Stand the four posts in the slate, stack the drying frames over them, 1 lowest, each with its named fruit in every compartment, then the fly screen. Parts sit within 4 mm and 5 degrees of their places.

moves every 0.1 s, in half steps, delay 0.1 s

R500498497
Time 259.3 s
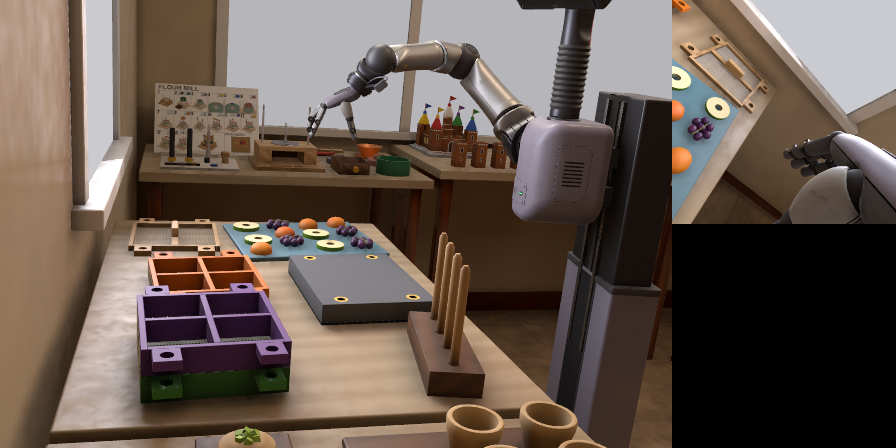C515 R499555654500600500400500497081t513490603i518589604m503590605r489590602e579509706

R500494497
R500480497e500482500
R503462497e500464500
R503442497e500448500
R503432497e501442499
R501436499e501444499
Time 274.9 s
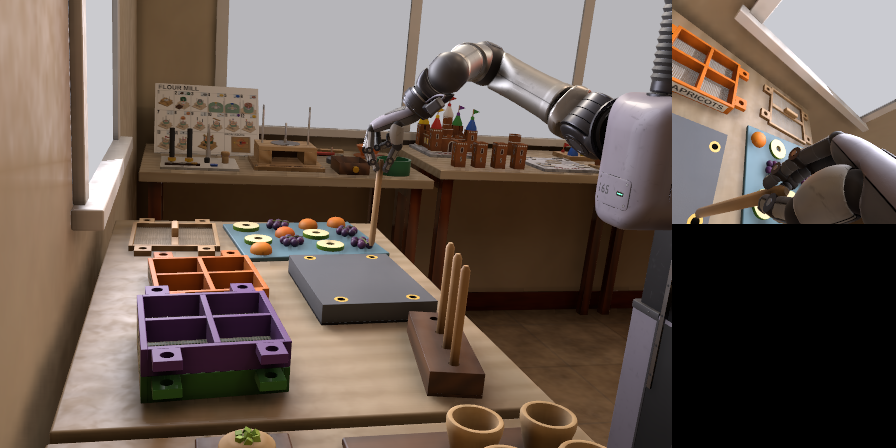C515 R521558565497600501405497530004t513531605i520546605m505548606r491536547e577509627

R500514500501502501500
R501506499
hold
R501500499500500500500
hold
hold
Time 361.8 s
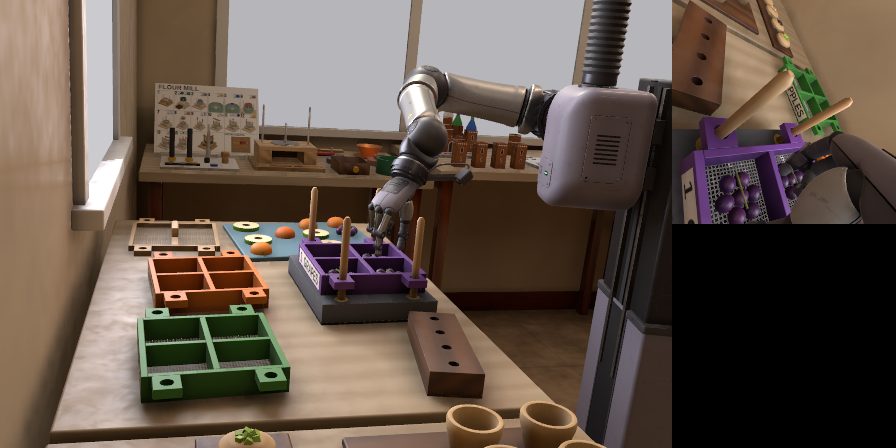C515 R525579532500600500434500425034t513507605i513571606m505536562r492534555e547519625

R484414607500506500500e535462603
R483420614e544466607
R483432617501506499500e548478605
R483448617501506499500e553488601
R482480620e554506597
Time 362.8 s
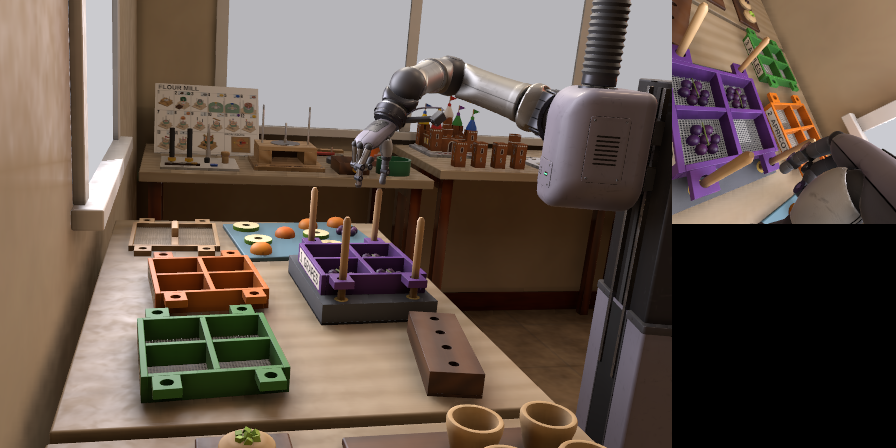C515 R517567579500600499428499430036t513506605i513573606m505536562r492534555e568520665

R481566624503506500500
R481564624501506501500
R481564624500506500500
R482564622500506500500
R483562614500506500500
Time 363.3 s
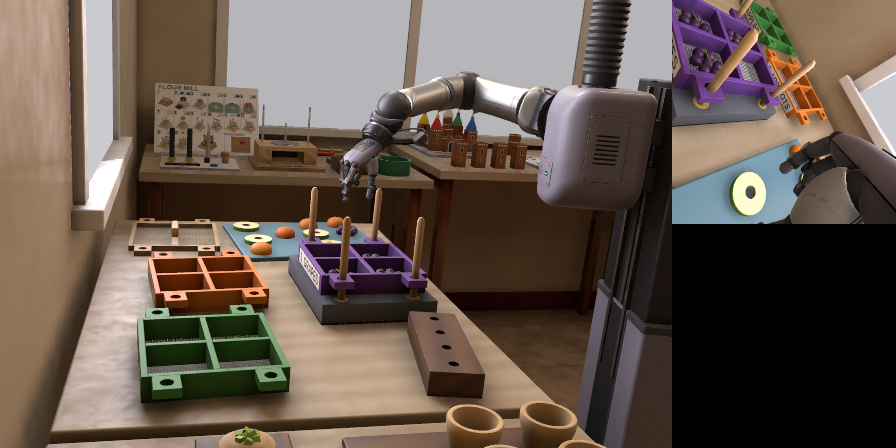C515 R513582608500600500425500434036t513506605i513573606m505536562r492534555e581527676

R485560598
R490548572
R493534545503502500500
R498520521
hold
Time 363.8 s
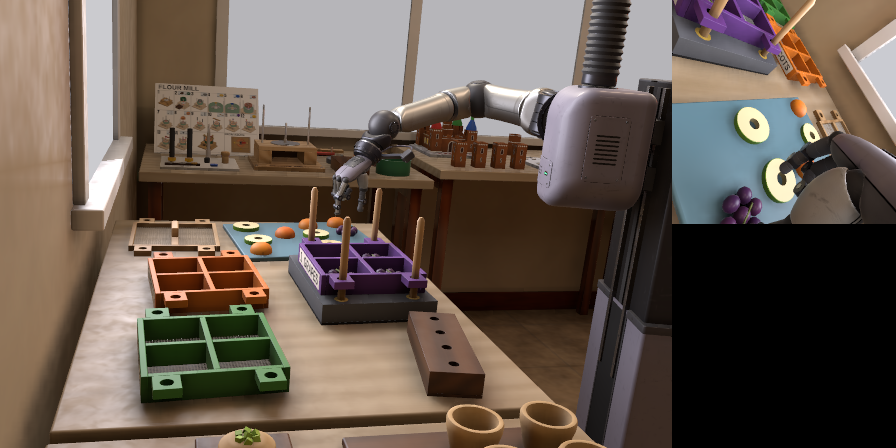C515 R511591622500600500424500435036t513506605i513573606m505536562r492534555e587530679

hold
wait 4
R499498496
hold
hold
R500498497
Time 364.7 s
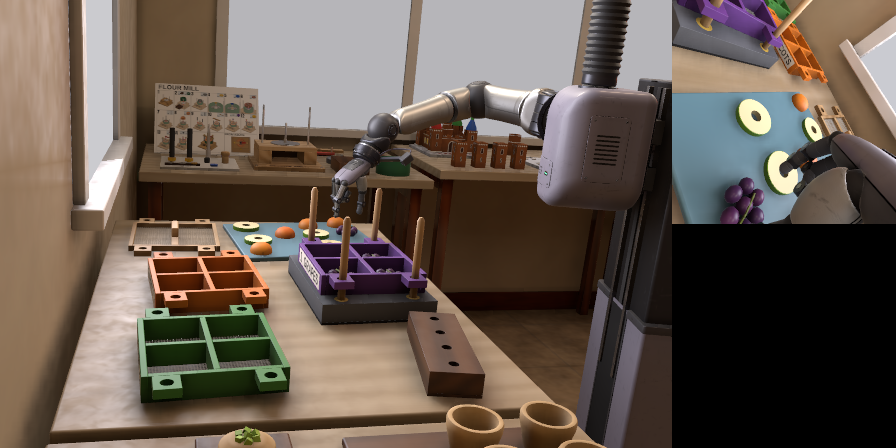C515 R510592623500600501424500435036t513506605i513573606m505536562r492534555e587530679

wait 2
R501498499500506500500
R501500499500512500500e506506503
R501500499500524500500
R501502499500536500500
R501502499500544500500
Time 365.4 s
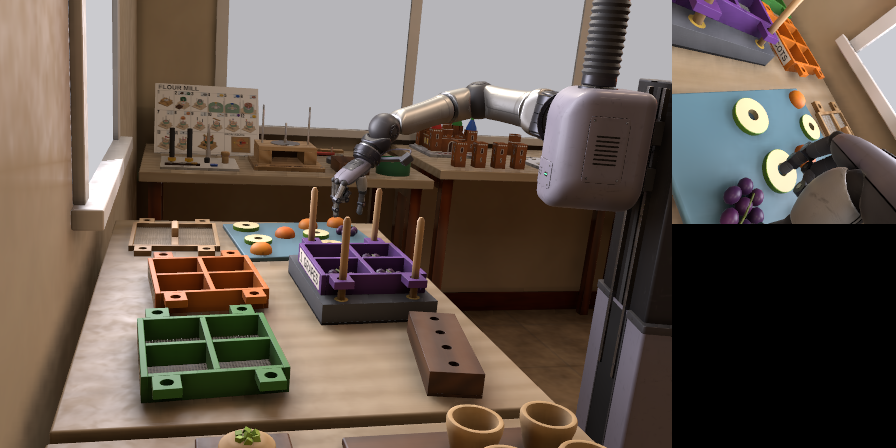C515 R510592623500600500419500442036t513506605i513573606m505536562r492534555e587531679

R500502500499548501500
R500502500499550501500
R500504500499550501500
R501504499500550500500
R501504499500550500500
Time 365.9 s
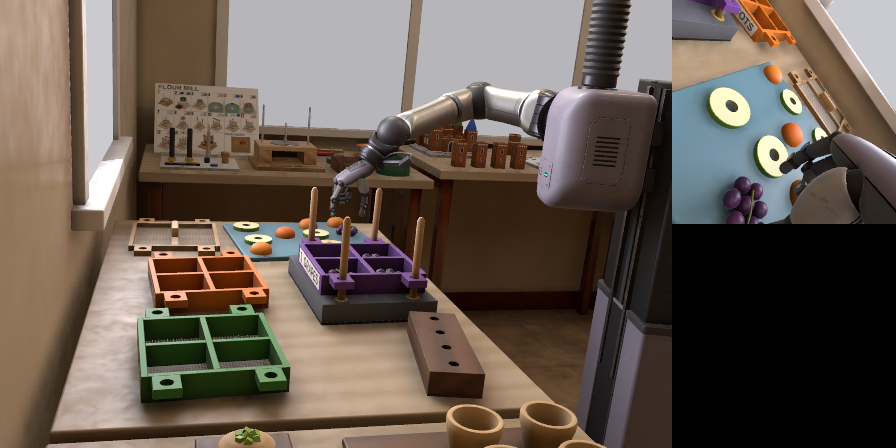C515 R511593623500600500404500472036t513506605i513573606m505536562r492534555e587531679

R501502499500552500500
R500504500500552500500e479508492
R500504500500550500500
R500506500500546500500
R500514497500538500500
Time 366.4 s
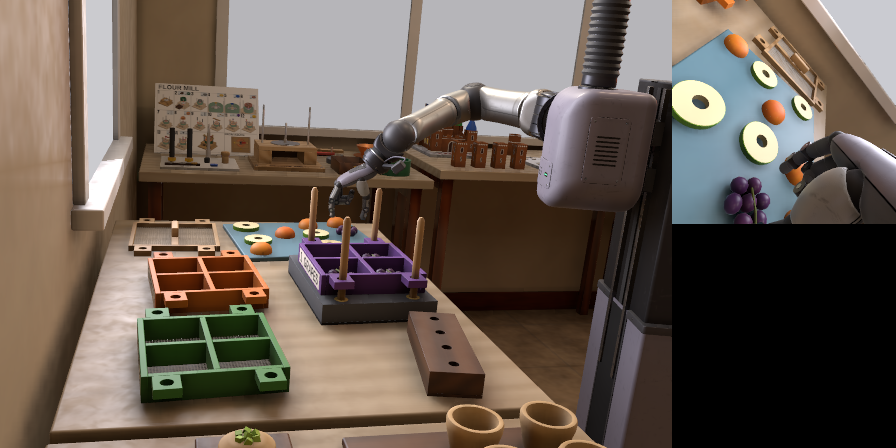C515 R511594623500600500400500507036t513506605i513573606m505536562r492534555e582532677

R500524497500528500500
R501536499500518500500
R501540499t500504500i500497500
R501534499t500505500i500496500
R501524499i500496500
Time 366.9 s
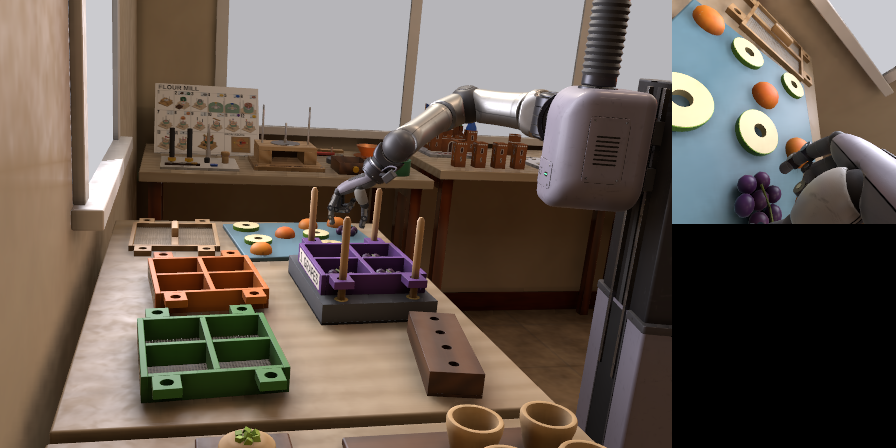C515 R511600623500600500403500524032t513509605i513570606m505536562r492534555e579534675

Rt500504500i500496500
Rt500504500i500495500
Ri500495500
Rt500500499i500499500
Rt500504499i500495499m500500499r500500499
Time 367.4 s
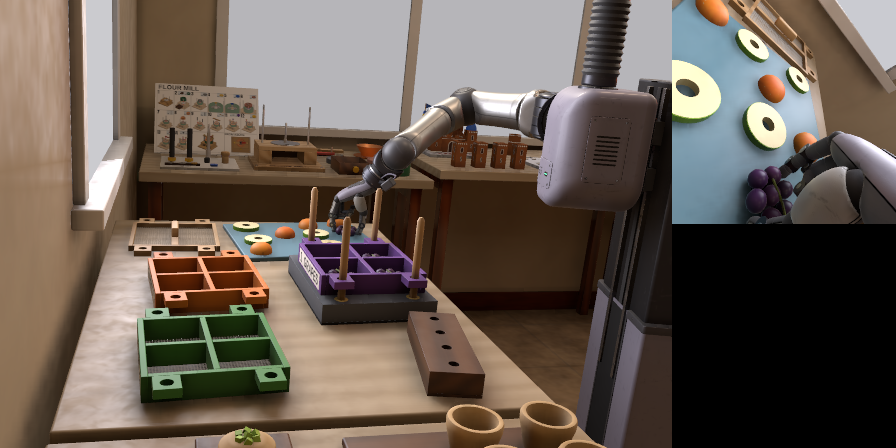C515 R511602623500600500403500524027t513512604i513566606m505536562r492534555e579535675

Rm500500497r500500498
Rt500506500
Rm500500497r500500498
R500496497m500500498r500500498
R500488497i501495500m500500498r500500498
